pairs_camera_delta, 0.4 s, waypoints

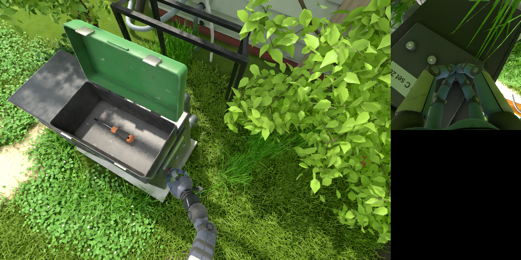R -105 200 875, -45 -43 78, -85 48 -22, 6, tips 0 -11 147, 11 0 147, -1 11 147, -11 1 147. Base. Camera 1256, 0 -36 -93

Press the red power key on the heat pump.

position x=+63 y=+23 z=-34 rotation rx=-0.1 ry=+4.3 rz=+10.8 grip=+20 thumb thumb_x=+0 thumb_y=-12 thumb_z=+0 index index_x=+12 index_y=+0 index_z=-1 middle middle_x=+0 middle_y=+12 middle_z=+0 ring ring_x=-12 ring_y=+0 ring_z=+0 | base forward=+0 left=+0 turn_left=+0.0
